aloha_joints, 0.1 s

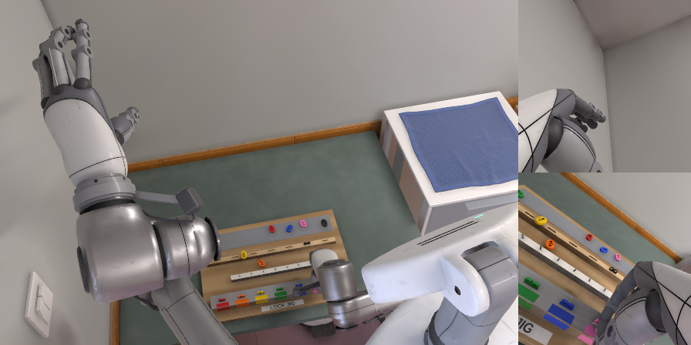R joints 11 27 -60 124 -15 -111 94, 430 -158 43, 0 0 -100, 82 -58 0, 0, tips 19 44 122, 19 59 124, 7 48 70, -11 45 62. L joints 83 10 15 137 17 -101 37, 504 147 852, 77 -62 -17, -35 -19 -92, 104, tips 9 10 133, 25 -112 135, 6 -113 135, -11 -113 131. Torso joints 811. Base. Camera -7 313 1235, 52 -39 -76, -66 -75 -8
[1.453, 0.171, 0.253, 2.394, 0.302, -1.769, 0.648, 1.00, 0.009, 0.010, 0.133, 0.025, -0.112, 0.135, 0.006, -0.113, 0.135, -0.011, -0.113, 0.131, 0.193, 0.470, -1.042, 2.170, -0.261, -1.934, 1.635, 0.00, 0.019, 0.044, 0.122, 0.019, 0.059, 0.124, 0.007, 0.048, 0.070, -0.011, 0.045, 0.062, 0.811, 0.000, 0.000, 0.000]

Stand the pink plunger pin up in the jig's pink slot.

[1.453, 0.171, 0.253, 2.394, 0.301, -1.769, 0.648, 1.00, 0.009, 0.010, 0.133, 0.025, -0.112, 0.135, 0.006, -0.113, 0.135, -0.011, -0.113, 0.131, 0.190, 0.472, -1.042, 2.166, -0.262, -1.928, 1.637, 0.00, 0.019, 0.048, 0.120, 0.020, 0.055, 0.122, 0.007, 0.048, 0.070, -0.011, 0.045, 0.061, 0.811, 0.000, 0.000, 0.000]
